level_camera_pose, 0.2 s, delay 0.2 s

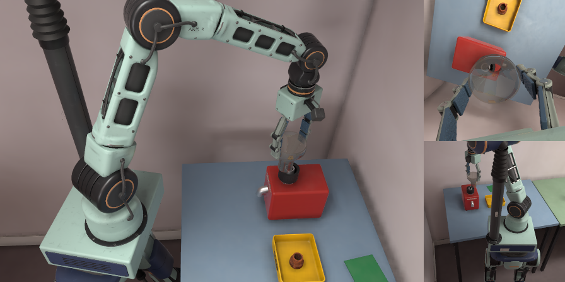R 208 745 752, -1 100 -1, -80 -1 -60, 88. Base. Camera 1049, 0 70 72, 100 0 0
R552686438499600499420499440088 B500500500

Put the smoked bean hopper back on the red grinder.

R557691443500600500420500440078
